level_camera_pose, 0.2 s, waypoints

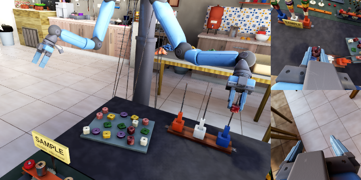R -572 348 1022, -38 82 -43, -75 0 67, 94. L 421 333 595, -32 70 -64, -89 0 45, 28. Base. Camera 536, 3 43 90, 100 -6 0
R357587505462582457425500567094 L605583399468570436411500545028 B500500500

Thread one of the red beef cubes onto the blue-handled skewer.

L605595399468571437411500545026
